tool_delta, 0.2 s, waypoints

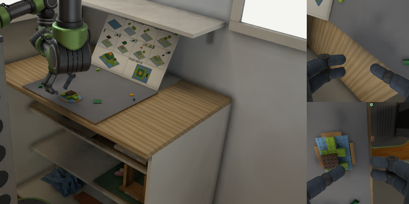R -309 729 1436, -1 100 -1, -62 -1 -78, 39, tips 0 -28 129, 12 27 131, -12 27 131. L -371 637 1636, 12 86 49, -20 50 -84, 38, tips 0 28 130, 12 -27 131, -12 -26 131. Base. Camera 779, 4 46 89, 100 -8 0

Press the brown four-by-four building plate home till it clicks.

R500498500499499500499t500500500i500499500m500499500 L500500500500500500499t500500500i500500500m500500500
